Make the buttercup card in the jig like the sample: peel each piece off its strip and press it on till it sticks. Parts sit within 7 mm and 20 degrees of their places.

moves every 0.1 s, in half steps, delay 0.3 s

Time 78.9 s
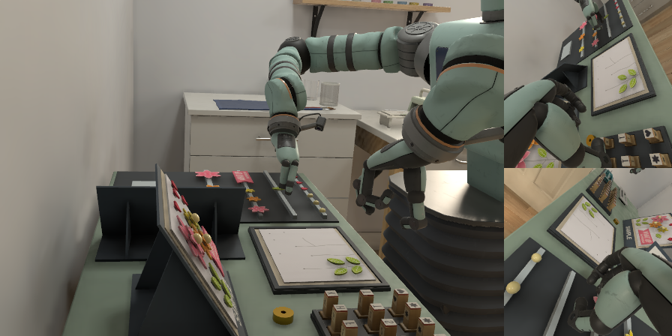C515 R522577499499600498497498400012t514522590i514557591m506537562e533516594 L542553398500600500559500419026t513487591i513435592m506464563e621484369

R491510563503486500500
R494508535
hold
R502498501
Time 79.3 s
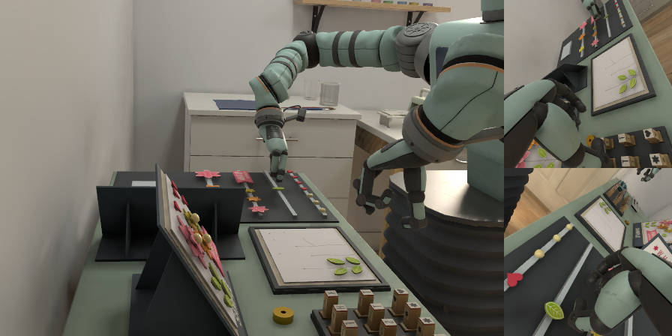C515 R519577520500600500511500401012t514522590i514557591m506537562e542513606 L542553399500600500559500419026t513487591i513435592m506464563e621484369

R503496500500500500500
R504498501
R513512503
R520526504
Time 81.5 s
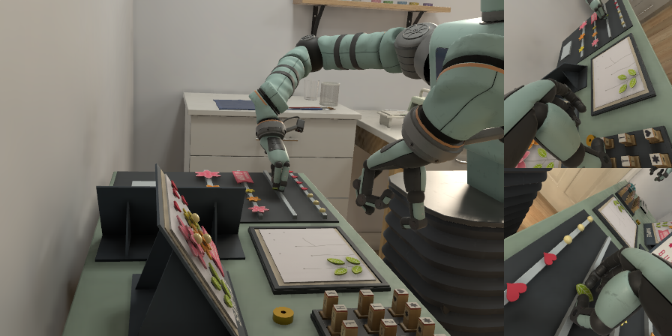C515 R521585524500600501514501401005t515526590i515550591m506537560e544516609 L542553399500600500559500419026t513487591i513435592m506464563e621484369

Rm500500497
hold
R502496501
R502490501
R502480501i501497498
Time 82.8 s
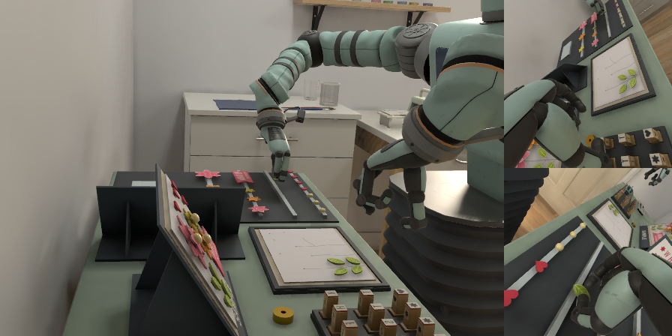C515 R520579524500600501514501401004t514527590i515549592m506537557e544513609 L542553399500600500559500419026t513487591i513435592m506464563e621484369

R506484453499532502500
R508490444499536502500m500500501
R507494443498536499500
R507498443498536499500m499500501
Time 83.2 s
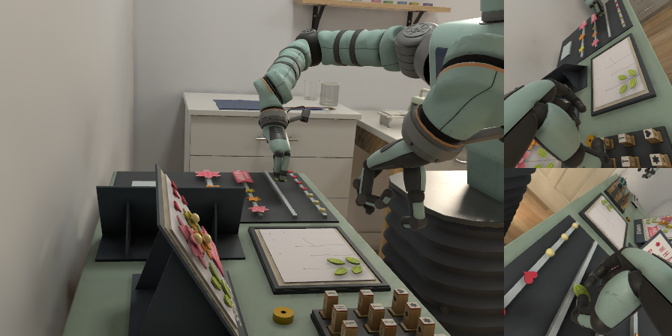C515 R521578520500600501503501400004t514527591i515549592m506537559e543512608 L542553399500600500559500419026t513487591i513435592m506464563e621484369

R508498441499536502500
R508496441499538502500
R507496443499538502500m500500501
R507496443499538502500
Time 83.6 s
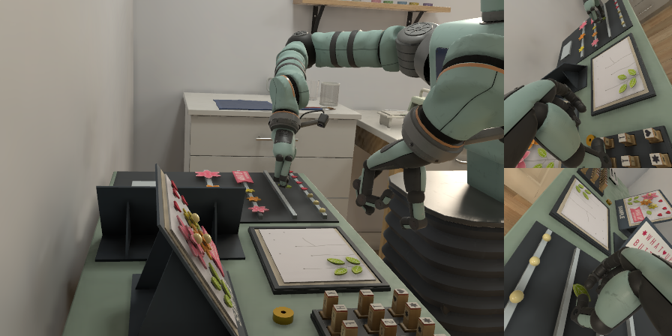C515 R522577507500600501476501403004t514527591i515549592m505537560e537514601 L542553398500600500559500419026t513487591i513435592m506464563e621484369

R507496443498536499500
R507496443498536499500
R507498443500538500500
R507498443499538502500
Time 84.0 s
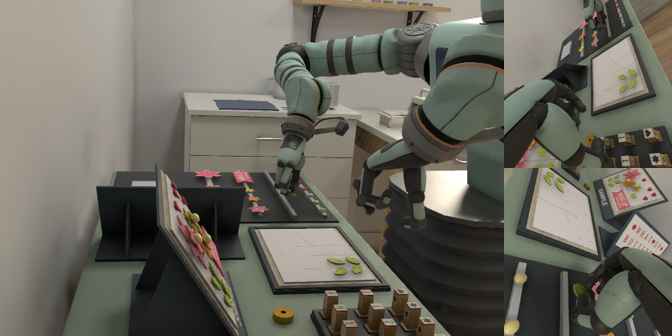C515 R523577492500600500447500415004t514527591i515549592m505537561e530522586 L542553398500600500559500419026t513487591i513435592m506464563e621484369

R507496443499536502500
R508496444500536500500
R508498444500536500500
R507498443499536502500
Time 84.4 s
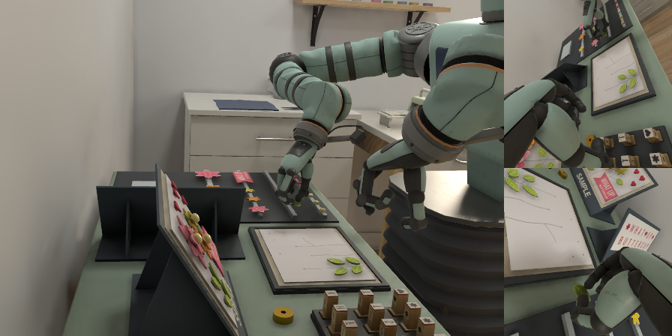C515 R524577481500600500428500431004t514527591i515549592m505537561e527526573 L542553398500600500559500419026t513487591i513435592m506464563e621484369

R507504446499536502500
R506512450500536500500
R505522463500528500500
R506528481499516502500
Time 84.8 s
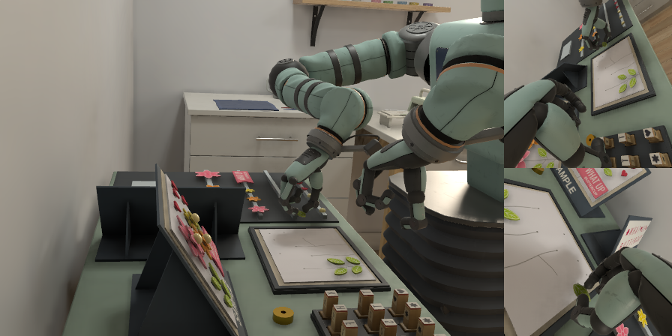C515 R526578466500600500410500456004t514527591i515549592m505537561e526529549 L542553398500600500559500419026t513487591i513435592m506464563e621484369

R503526497
R500518503
R500510503e501500498
Rt501500500
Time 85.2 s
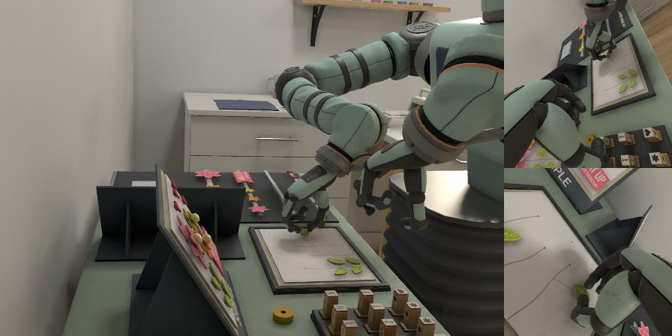C515 R526584461500600500405500469004t514527591i515549592m505537561e529533540 L542553398500600500559500419026t513487591i513435592m506464563e621484369

hold
Rt501501500
Rt501502500i500498500m500500499
R503502503t500501500i500499500
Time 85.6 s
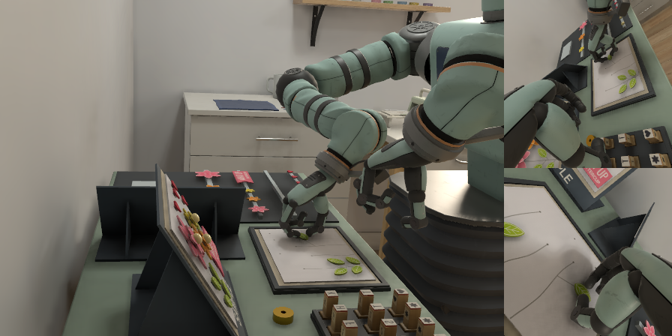C515 R526585461500600500405500469004t514526590i515549591m505537561e529532540 L542553399500600500559500419026t513487591i513435592m506464563e621484369

Rt500500501i500500501m500500501
Rt500499500i500501500m500500501
Rt500498500i500502500
Rt500497500i500503500
Rt500496500i500503500
Rt500495501i499505501
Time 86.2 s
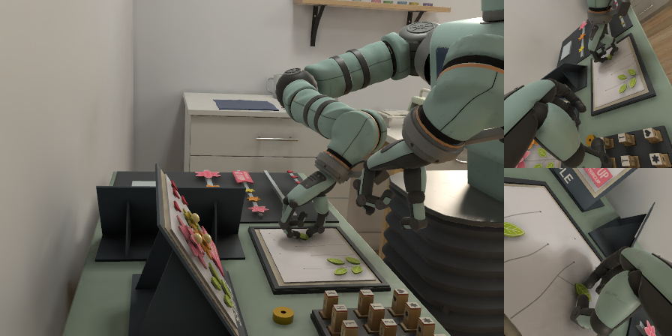C515 R526585461500600500405500469005t514526590i515550591m505537561e529532540 L542553398500600500559500419026t513487591i513435592m506464563e621484369

Rt500495500i499505500
Ri499505500
hold
Rt500501500i499503501m500500501
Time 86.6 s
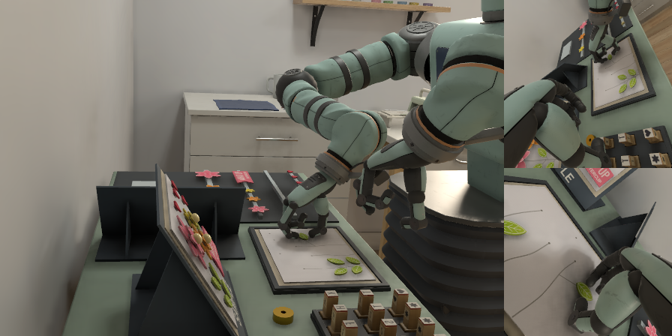C515 R526585461500600500405500469012t514520590i515554591m505537561e529533540 L542553398500600500559500419026t513487591i513435592m506464563e621484369

Ri500500501
R502492501t500504500i500497500m500500499
R502484501i500496499m500500497
R494482500499500504500t500503499
R483488496497500510500t500500501i499502501m500500502
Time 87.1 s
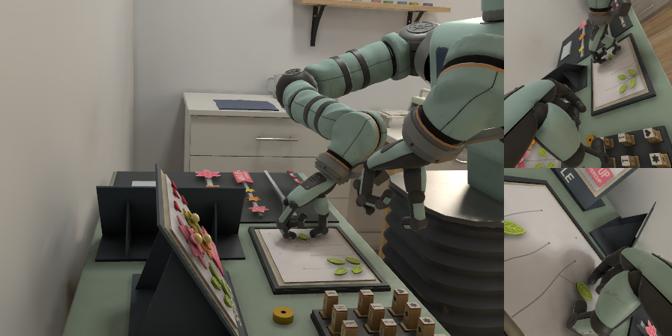C515 R526585461500600500405500469014t514520590i514557591m505537562e529532540 L542553398500600500559500419026t513487591i513435592m506464563e621484369

R481494494495500512500i499503501m500500502
R491496498t500499501
Rm500500501
hold
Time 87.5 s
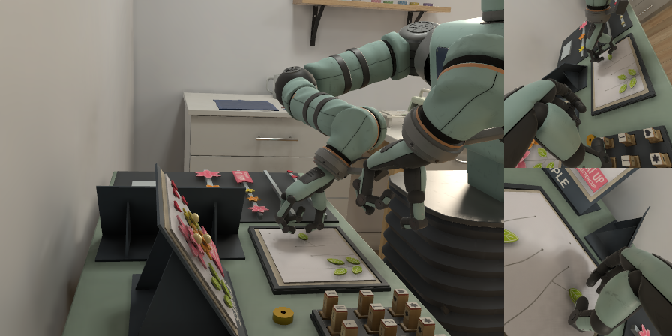C515 R524583460496600498405495469010t514523590i515555591m505536561e529531540 L542553398500600500559500419026t513487591i513435592m506464563e621484369

hold
R502502501
R502506501
R502506501
R502506501
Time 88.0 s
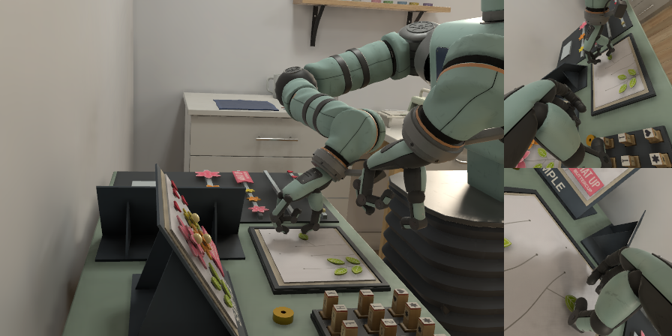C515 R523583459494600498405493469012t514522591i514557591m505536562e529532540 L542553398500600500559500419026t513487591i513435592m506464563e621484369

hold
hold
R500502503
Rt501499501
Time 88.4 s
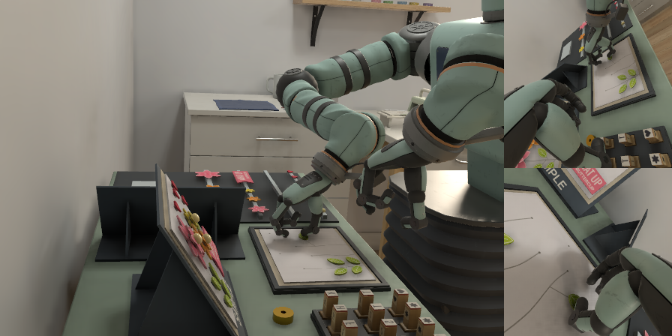C515 R523584459494600498405493469011t514523590i514557591m505536562e529532540 L542553399500600500559500419026t513487591i513435592m506464563e621484369

R500500503t501496501i500503500
R500486503t500489501i499509500
R499472507t498487501i499510500
R495462530500502500500t499491500
R489462556500504500500t499497500
R483474582500506500500
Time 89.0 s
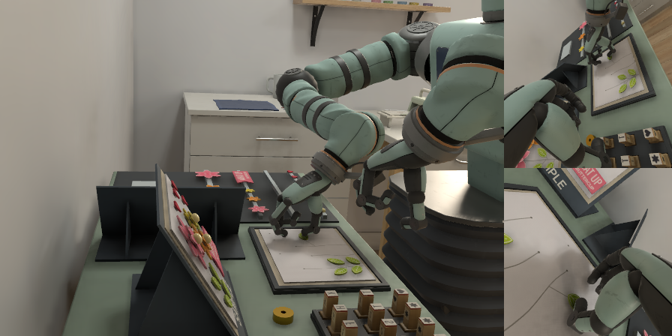C515 R523583459494600498405494469020t514516591i514562591m505536562e528531541 L542553398500600500559500419026t513487591i513435592m506464563e621484369

R479490603501506498500t500501500e491484592
R475498610503506497500
R475498610503506497500
R475498610501508496500
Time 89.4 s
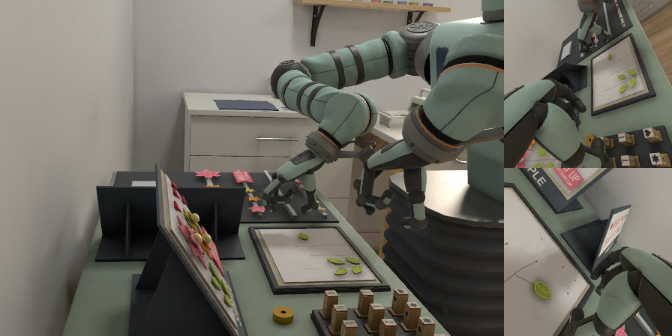C515 R520577470494600498404494471028t513511591i513567591m505536562e526529551 L542553398500600500559500419026t513487591i513435592m506464563e621484369

R475498610500508497500
R475498610501506498500
R475498610503506497500e538470598
R475498610503506497500e545464593
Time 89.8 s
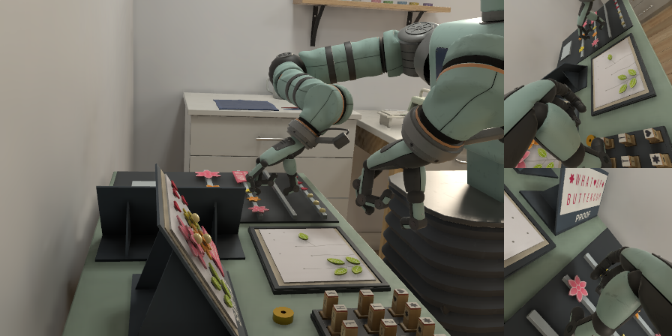C515 R514577494496600498403496476028t513511591i513567591m505536562e527525574 L542553398500600500559500419026t513487591i513435592m506464563e621484369

R475498610501506498500e553466586
R474498609501508498500
R476498606501508498500
R480504585501506498500
